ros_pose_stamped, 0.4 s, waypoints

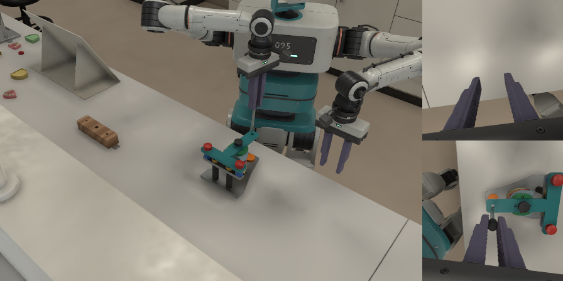R 315 -61 247, 0 0 -100, 78 -62 0, 15. L 460 180 167, 0 0 -100, -50 -87 0, 40. Base. Camera 1404 4 966, -77 -14 -62, -19 98 1
right_pose: {position: {x: 0.3151, y: -0.0606, z: 0.2475}, orientation: {x: 0.901, y: 0.433, z: -0.001, w: 0.000}}
right_gripper: {position: 0.0145}
left_pose: {position: {x: 0.4602, y: 0.1796, z: 0.1672}, orientation: {x: -0.966, y: 0.259, z: -0.001, w: 0.000}}
left_gripper: {position: 0.0399}
base: {forward: 0.0000, left: 0.0000, turn_left: 0.000}

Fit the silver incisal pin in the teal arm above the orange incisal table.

right_pose: {position: {x: 0.3158, y: -0.0607, z: 0.2462}, orientation: {x: 0.901, y: 0.433, z: 0.009, w: -0.004}}
right_gripper: {position: 0.0005}
